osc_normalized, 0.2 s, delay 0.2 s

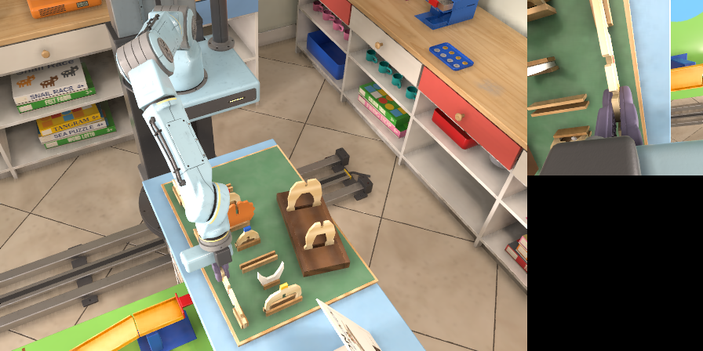R 742 -143 50, 28 0 -96, 1 -100 0, 5. Camera 1331 -326 1021, -61 29 -73, 43 90 0

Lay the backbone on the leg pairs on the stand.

[-0.007, 0.039, 0.198, 0.000, -0.001, -0.013, 1.00]
